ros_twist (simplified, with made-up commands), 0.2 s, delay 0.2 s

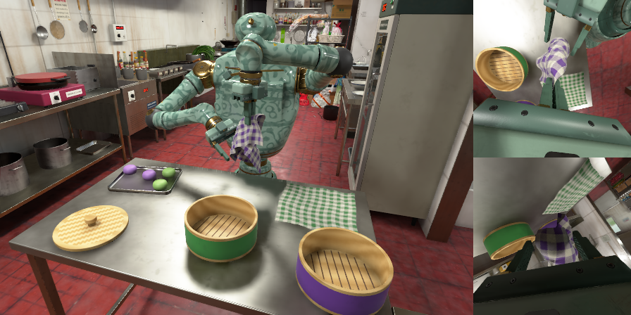R 469 28 157, 46 75 -47, -70 63 33, 78. L 513 80 287, -1 0 -100, -86 51 1, 3. Base. Camera 1354 280 554, -87 -25 -42, -28 96 1

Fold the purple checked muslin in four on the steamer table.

right_twist: {linear: {x: -0.001, y: 0.003, z: 0.001}, angular: {x: 0.00, y: 0.00, z: 0.00}}
right_gripper: {position: 0.016}
left_twist: {linear: {x: 0.000, y: 0.000, z: 0.000}, angular: {x: 0.00, y: 0.00, z: 0.00}}
left_gripper: {position: 0.005}
cmd_vel: {linear: {x: 0.000, y: 0.000}, angular: {z: 0.00}}
